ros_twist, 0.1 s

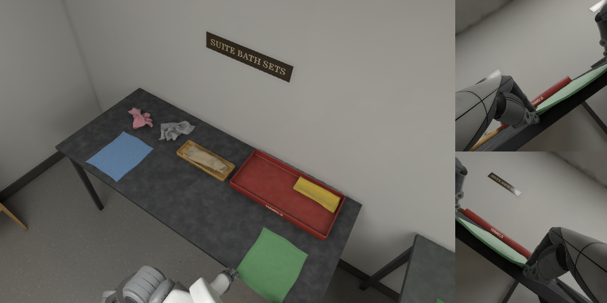R 391 -134 14, 78 11 -61, 61 8 79, 0, tips 17 40 135, 19 56 136, 7 49 68, -11 46 60. L 392 87 14, 78 -11 -61, -61 9 -79, 0, tips 17 -43 136, 18 -58 136, 7 -47 71, -11 -45 63. Base. Camera -39 -60 1433, 56 32 -77, 56 -83 6

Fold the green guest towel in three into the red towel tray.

right_twist: {linear: {x: 0.004, y: -0.001, z: 0.025}, angular: {x: 0.00, y: 0.00, z: 0.00}}
right_gripper: {position: 0.000}
right_thumb: {thumb_x: 0.000, thumb_y: 0.000, thumb_z: 0.000}
right_index: {index_x: 0.000, index_y: 0.000, index_z: 0.000}
right_middle: {middle_x: 0.000, middle_y: 0.000, middle_z: 0.000}
right_ring: {ring_x: 0.000, ring_y: 0.000, ring_z: 0.000}
left_twist: {linear: {x: 0.001, y: -0.006, z: 0.018}, angular: {x: 0.00, y: 0.00, z: 0.00}}
left_gripper: {position: 0.000}
left_thumb: {thumb_x: 0.000, thumb_y: 0.000, thumb_z: 0.000}
left_index: {index_x: 0.000, index_y: 0.000, index_z: 0.000}
left_middle: {middle_x: 0.000, middle_y: 0.000, middle_z: 0.000}
left_ring: {ring_x: 0.000, ring_y: -0.005, ring_z: -0.010}
cmd_vel: {linear: {x: 0.000, y: 0.000}, angular: {z: 0.00}}
